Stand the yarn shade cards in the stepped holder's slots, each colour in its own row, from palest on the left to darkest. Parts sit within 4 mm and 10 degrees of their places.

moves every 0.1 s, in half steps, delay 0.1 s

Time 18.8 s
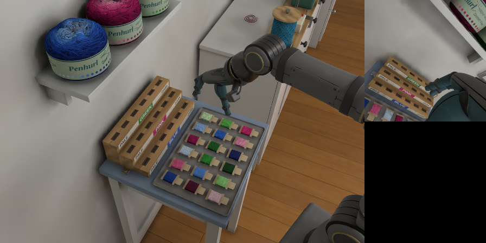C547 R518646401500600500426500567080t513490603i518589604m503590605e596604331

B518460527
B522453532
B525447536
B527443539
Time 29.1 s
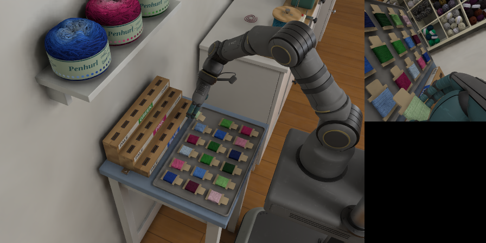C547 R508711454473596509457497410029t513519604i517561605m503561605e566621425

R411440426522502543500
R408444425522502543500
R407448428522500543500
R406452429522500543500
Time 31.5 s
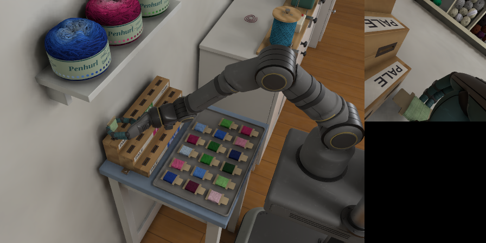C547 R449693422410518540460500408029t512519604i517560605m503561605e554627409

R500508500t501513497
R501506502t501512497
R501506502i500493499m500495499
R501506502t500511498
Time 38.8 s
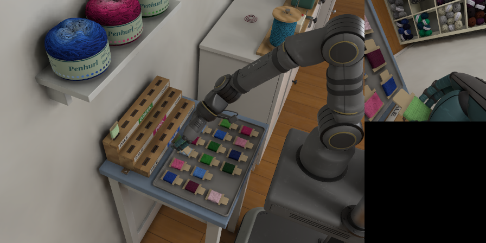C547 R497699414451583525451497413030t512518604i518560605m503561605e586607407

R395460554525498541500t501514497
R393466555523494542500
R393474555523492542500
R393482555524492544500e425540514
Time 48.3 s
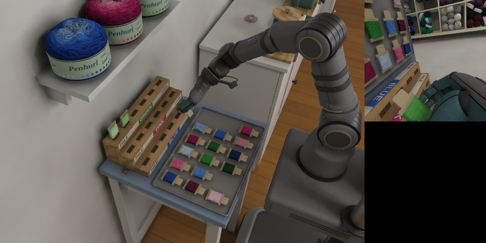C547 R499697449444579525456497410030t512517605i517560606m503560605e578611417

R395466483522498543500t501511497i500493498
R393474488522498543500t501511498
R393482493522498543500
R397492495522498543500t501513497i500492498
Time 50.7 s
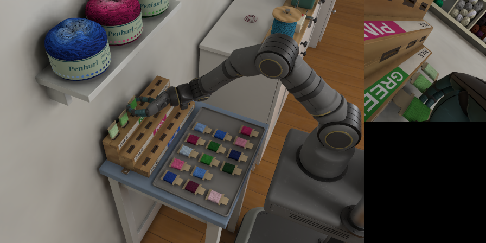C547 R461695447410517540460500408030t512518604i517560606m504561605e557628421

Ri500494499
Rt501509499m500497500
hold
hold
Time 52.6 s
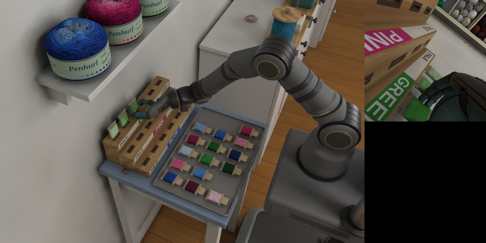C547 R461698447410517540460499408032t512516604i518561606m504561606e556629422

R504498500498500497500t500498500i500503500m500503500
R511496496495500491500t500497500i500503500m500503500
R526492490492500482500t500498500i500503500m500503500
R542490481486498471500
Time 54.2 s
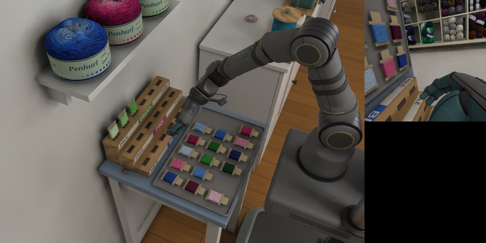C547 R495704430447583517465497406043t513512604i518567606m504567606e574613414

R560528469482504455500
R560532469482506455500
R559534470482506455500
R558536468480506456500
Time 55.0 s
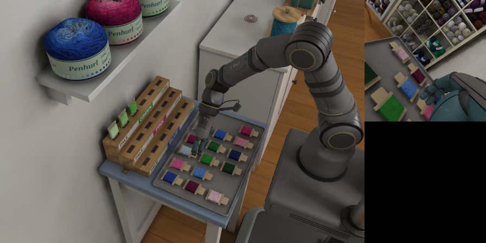C547 R516716419496600498458496409043t513512604i518567606m504567606e571614412

R518528492489502476500
R510516497
R503506498497500495500
hold
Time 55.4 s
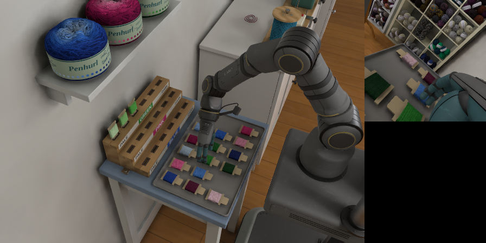C547 R520721417509599492457496410043t513512604i518567606m504567606e565618413

hold
hold
R497514502
R495528503502498499500t500504500i500497500m500497500
R497536502t500506500i500495500m500494500
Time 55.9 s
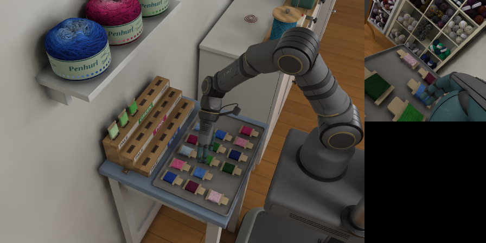C547 R520722417509599491457496410043t513512604i518567606m504567606e564619414

R498532501i500495500
R501522502t500504500i500494500m500494500
Rt499500500i500498500m500499500
Rt500506499i499495499m500498499
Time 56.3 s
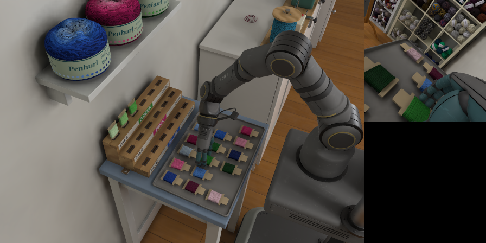C547 R519727417510599492458497409033t513516604i518562606m504562605e561621414

R499504503t501512498i499492498m500496499
R499496503503500505500t501516496i499490497m500494498
R499484503505502513500m500495499
R495464507512502525500t501516497i500490498m500495499
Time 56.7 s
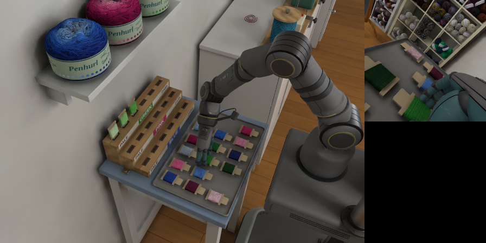C547 R519727417509599492458497409030t513518604i518560605m504561605e561621414

R486446517515502535500i500489498
R473430529518504540500m500494499
R460424543521504541500i500490498
R448424551521506541500t500513497i500491498m500495499
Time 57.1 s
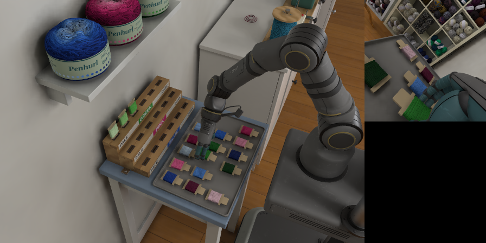C547 R516718421489599501457496410029t513518605i518560605m504560605e572613413

R444428556521506541500t500511498i500492499m500496499
R441434558522506543500t500510498i499494499m500497499
R439438559522506543500t500509498
R438444557523504542500t500508498i500495498
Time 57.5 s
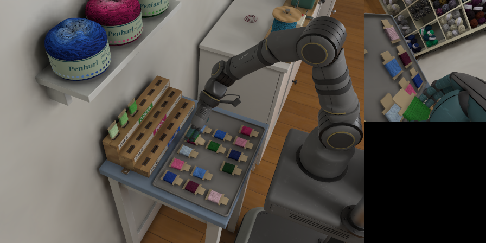C547 R507707429468594512455497411030t513518605i518560606m504560605e577611412

R436448558523504542500t500507499i500495499m500497499
R435452556523502542500
R433458557523500542500t501512498i500493499
R433462556523498542500t501513497m500496499
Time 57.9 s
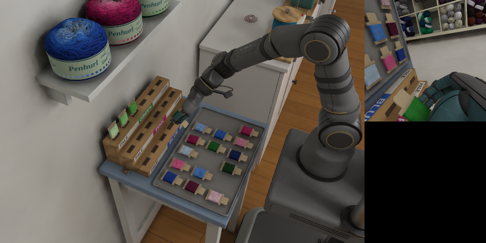C547 R496698439448581525454498411030t513517605i518560605m504560605e578611413

R433468557522498543500i500492498
R433474556522496543500
R431482557522496543500t500511498
R429492553522494545500
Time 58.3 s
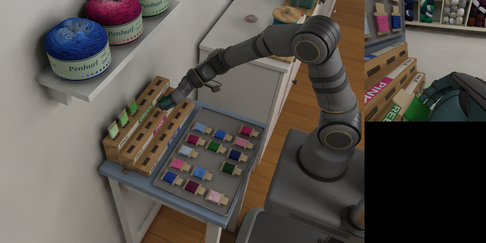C547 R482691449428560534456498410030t513518604i518560605m504560605e572615418

R430502550522496545500
R439514543522496543500e442554532
R451522532521496541500
R469524522518498536500
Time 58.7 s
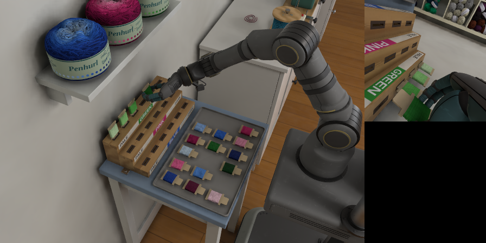C547 R471690457416539537459499409030t512517604i518560605m504560605e565621422

R480520513515500531500
hold
hold
R500502500502500503500
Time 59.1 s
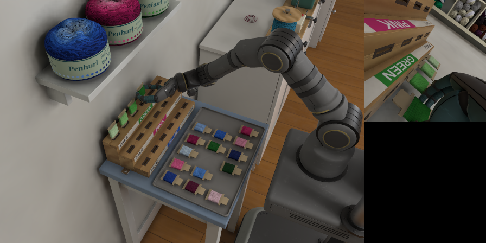C547 R467693460410520539460500408030t512517604i518560605m504560605e560627426

Rt502512498i499493499
hold
hold
R500502500499502503500
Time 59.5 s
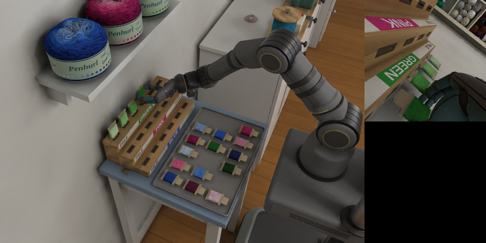C547 R467693460410518539460500408030t513518604i518560605m504560605e559628426

R500506500498502505500t501510498
R500508500i500493498
R500508500
R500506500t500509498i500494499m500497499
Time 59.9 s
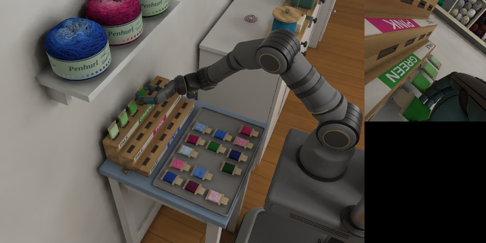C547 R467695460410516540459499409030t513518605i518560605m504560605e559629427

R500506500t500510498
R501508502t500512498i500493499m500496499
R501508502
hold
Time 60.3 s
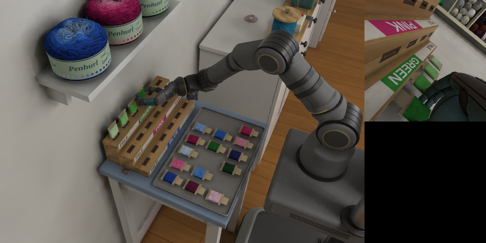C547 R467695460410516540459498409030t513518604i518560606m504560605e558629427

Rt502511498
hold
Rt501510498i500494499m500496499
Rt501509498m500497499
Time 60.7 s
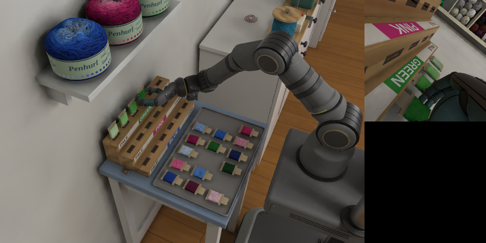C547 R467696460410516540459498409030t513518605i518560606m503560605e558630427

hold
R500504500
R502510499t501510498
R502514499t500505500i500497500m500498500
Rt500500501i500501500m500500501
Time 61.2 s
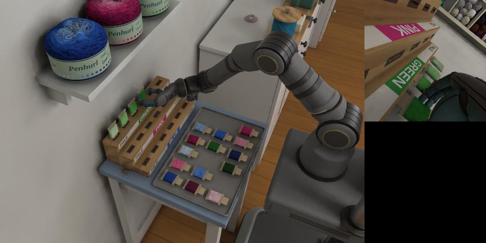C547 R467697459410516540459498409030t513517604i518560606m503560605e558630427

R501506502t500499500m500501500
Rt500499500i500502500m500502500
R504500500498500497500t500498499i500502500m500503499
R511498496495500491500t500497500i500503500m500503500
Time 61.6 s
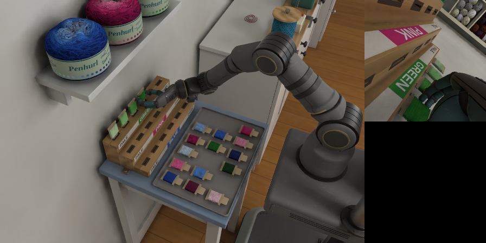C547 R467698460410516540459498409034t512515605i518562606m503562606e557631428

R525494488489500481500i500504500m500503500
R542490481486500471500m500502500
R555490476481498462500t500498500i500503500m500503500
R564494471479496459500
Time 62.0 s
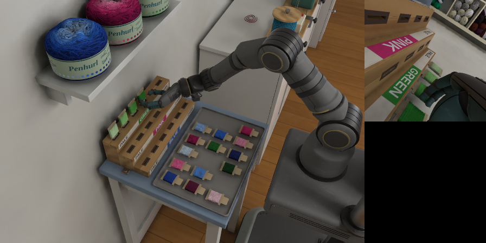C547 R472698457412529539459498409040t512513605i518566606m503565605e560627426

R569498471478494457500
R569504468480494456500
R570508470480494456500
R569512468479494454500
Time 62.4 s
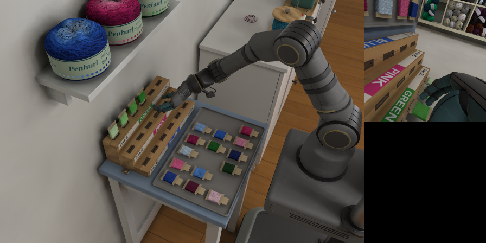C547 R483699452421553531461497408043t512512605i518567606m503567605e567619422

R569514468481494453500
R567516468481496453500
R565520469482498455500
R563522470480500456500
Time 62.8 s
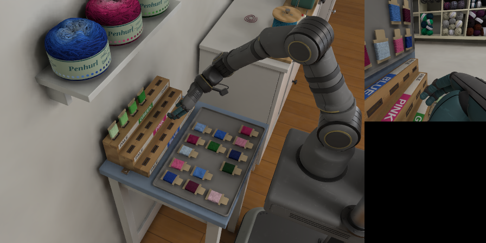C547 R497702445440577521463496407043t512512605i518567606m503567605e573614418

R563524470480500456500
R563526470479502454500
R563528470481504453500
R560530469481506453500
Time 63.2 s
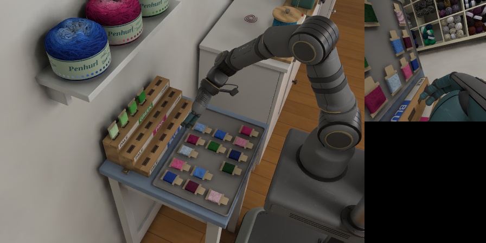C547 R508707440462592512461496408043t512512605i518567606m503567605e574613416

R559534470480506456500
R559536470480506456500
R558540472480506456500
R554542474479504454500
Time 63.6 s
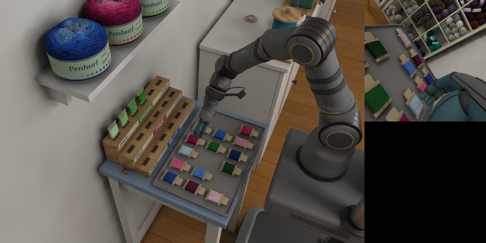C547 R517713435483599503457496410043t512512605i518567606m503567605e573614416

R545542478479504459500
R532538484483502466500
R518530492487502477500
R510516497493500488500
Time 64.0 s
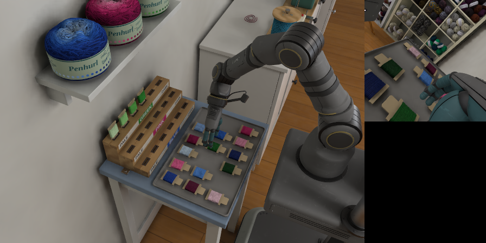C547 R525719431506600493454496411043t512512605i518567606m503567605e567617417

hold
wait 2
R498500501
R498502501
R497516502
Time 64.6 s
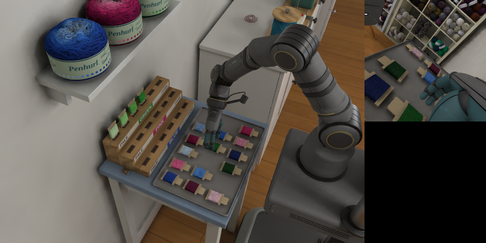C547 R526721430509599491454496411043t512512605i518567606m503567605e565619418

R497528502t500504500i499497500m500497500
R497536502501498502500t500506500i499494500m500495500
R498534501m500495500
R501524502t500505500i500494500m500495500
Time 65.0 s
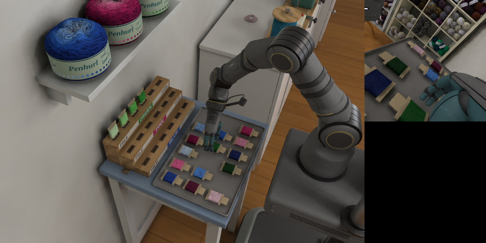C547 R526725431509599491455496411036t512515605i517563606m503564605e562622419

R501512502i500497499m500499499
Rt501509498i500494498m500498499
R500506500t501514497i500490498m500496499
R500498500503500505500t501516496i500489498m500495499
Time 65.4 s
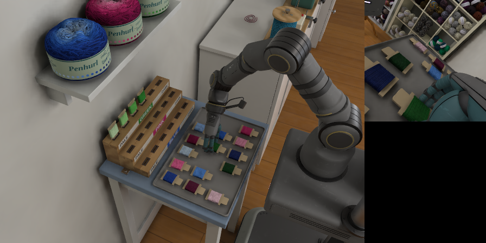C547 R526727431508599492455497411031t513518604i518561605m503562605e562622419

R500486500507500512500t501516496m500495499
R494466506511502524500t501517496i499489497m500495499
R486444517516502532500t501515497
R471430530520502539500
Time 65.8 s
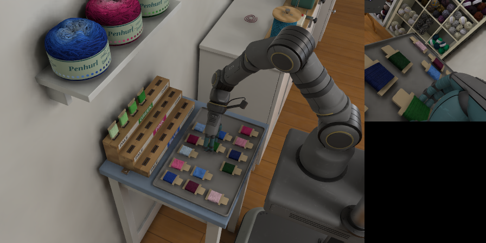C547 R525724431500600496455497411029t512518604i517560605m503561605e567618418

R459424541521502541500t501514497i500490498
R447424550521504541500t501512498i500493499m500497499
R443428554521504541500t501509498i500495499m500498499
R440432556522504543500t501508499
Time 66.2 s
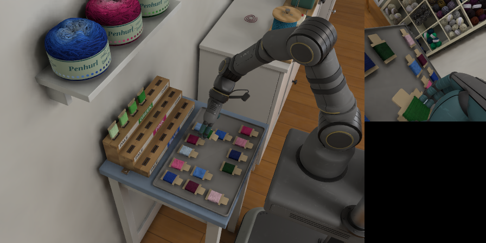C547 R518713437480598507454497411030t512518604i517560605m503560605e574613416

R439438555522504543500
R437444555523502542500m500498500
R435448556523502542500t501509498
R435452556523500542500i500494499
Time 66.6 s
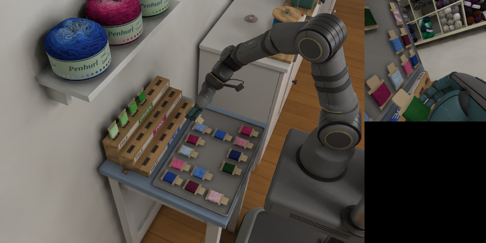C547 R507702447457588519453496412030t512517605i517560605m503561605e577611416

R433456557523500542500t501510498i500493499m500497499
R433462556523498542500t501511498i500492499
R432468554523496542500t501513497i500491498m500496499
R432476554523496542500
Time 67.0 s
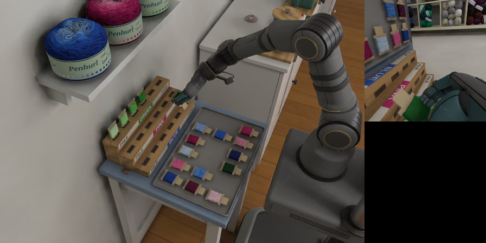C547 R496694456438573530454497411030t513518604i518560606m503561605e576613419

R430482555522496543500
R429492553522496543500t501512498
R430502550522496545500
R438514541522496545500
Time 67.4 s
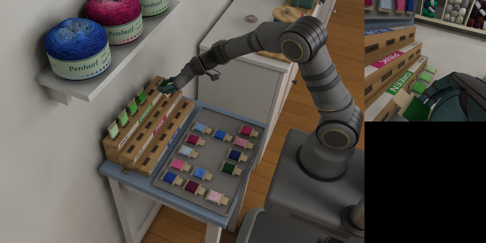C547 R483690465422551536457498410030t513518604i518560605m503561605e570618424

R451522532522496543500
R468524520518496536500
R482520512514498529500t500511498i500493499
R491512505510500517500m501497499
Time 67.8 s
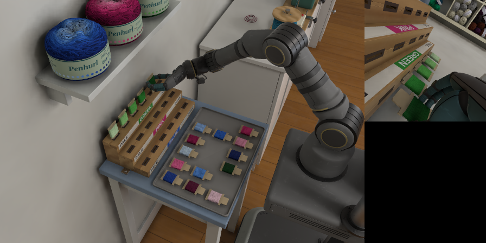C547 R474692472412527538460499408030t513518604i518560605m503561605e563627431

Rt501510498
Rt501510498
Ri499494498m500497499
Rt501509498
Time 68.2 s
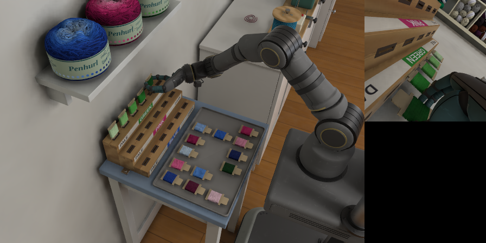C547 R473693472410518539460500408030t512518604i518560606m504561605e562630433

hold
R500500500498500501500t501508499i500495500m500498500
R500502500495502503500t501510498i500494499
R501504502493502504500t501511498i500493499m500497499
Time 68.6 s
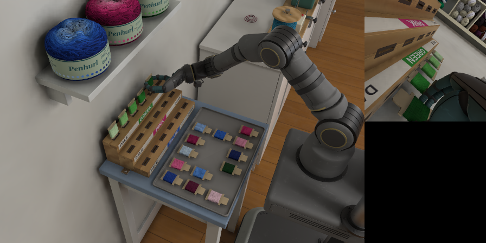C547 R473693472410518539460500408030t512517604i517560605m504561605e562630433

R501506502t501510498
R501506502t501509498
R500506500
R500506500i500494499
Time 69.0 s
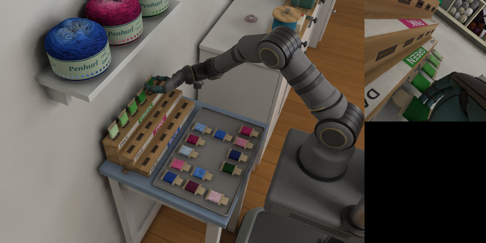C547 R473695472410518539459497409030t513518604i518560606m504561605e561631434

R500508500
hold
R500504500
hold
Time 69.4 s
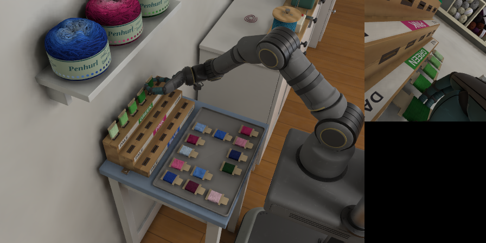C547 R473696472410518539459496409030t513517604i518560606m504561605e561631434

hold
hold
R500508500
R500514500t501508499i499495499m500498500e490510499
R500516500t500503500i500498500m500499500
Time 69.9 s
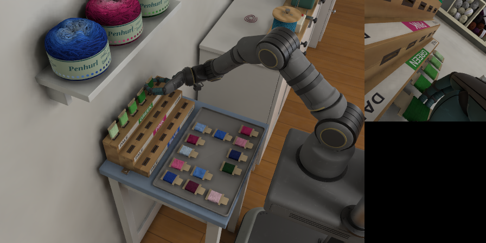C547 R473697472410518539459497409030t512517604i518560606m504561605e560632434

Rt500499500i500501500m500501500
R501506502t500499500i500502500m500501500
R503502501499500498500t500498500i500502500m500502500
R508498498496500493500t500498500i500503500m500503500
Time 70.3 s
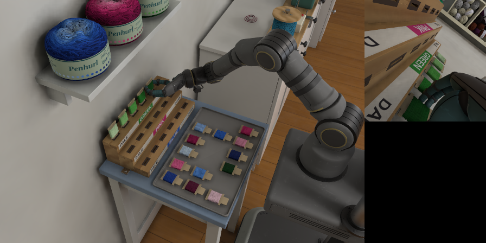C547 R473698472410518539459497409033t512516604i518561606m504562605e559633434

R517494493494498485500t500497500i500503500m500503500
R532490484491498475500t500498500i500504500
R549490473486496467500
R566492459482494460500t501498500i500503500m500502500
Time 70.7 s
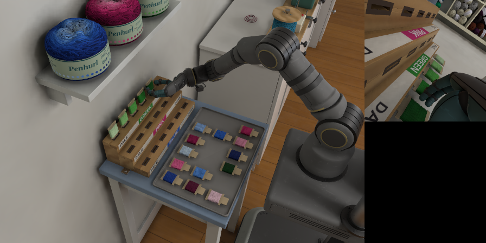C547 R476698470412528538460497408039t512513604i518565606m504565605e562628431

R577496446480494456500
R583502436482492455500i500501500
R584506428482492455500
R582512425482492455500
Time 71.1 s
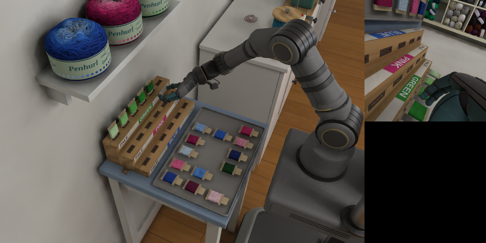C547 R489698461420552531462497407043t513512604i518567606m504567605e570618424

R579516424482492455500
R575520422484492454500
R575522422484494454500
R574524420483496452500
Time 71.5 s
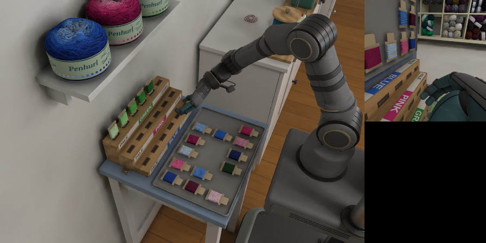C547 R501701450433571523465497406043t513512604i518567606m504567605e575613419

R572526419483498452500
R570526420484500454500
R568528421482502455500
R568530421482504455500
